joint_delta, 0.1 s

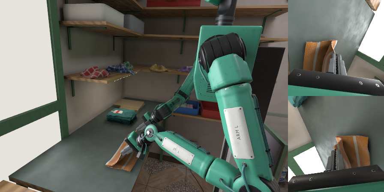R joints 22 27 -79 115 -19 -80 -5, 435 -34 900, 73 8 -68, -69 5 -72, 3. L joints -23 23 -20 124 -10 -53 -50, 422 215 900, 72 -5 -69, 69 10 72, 2. Torso joints 824. Base. Camera 145 830 1387, 28 -92 -28, -95 -31 5

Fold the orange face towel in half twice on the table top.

R463501472480408512543501 L441476505478418589531501 B500500500
